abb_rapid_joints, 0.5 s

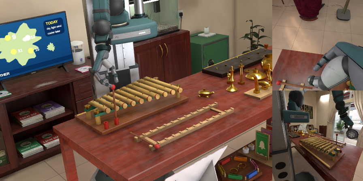R joints 24 29 130 -8 77, 512 -160 1040, 48 43 -76, 9 -89 -45, 6, tips 15 32 124, 15 62 125, 6 43 73. Torso joints 801. Base. Camera 1932 -492 1551, -89 27 -36, 32 94 -10
MoveAbsJ [23.8,29.5,129.7,-7.7,77.3], vmax, fine, tool0;
g_MoveTo 5.8;
Set_thumb [15.5,31.7,123.7];
Set_index [15.4,62.0,124.8];
Set_middle [6.5,43.1,73.4];
Set_torso [800.5];
Set_base [0.0,0.0,0.0];

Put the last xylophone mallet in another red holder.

MoveAbsJ [14.8,45.8,89.5,42.5,61.8], vmax, fine, tool0;
g_MoveTo 2.2;
Set_thumb [15.4,32.7,123.4];
Set_index [16.0,60.2,124.5];
Set_middle [6.5,43.3,73.6];
Set_base [-0.1,0.0,0.0];
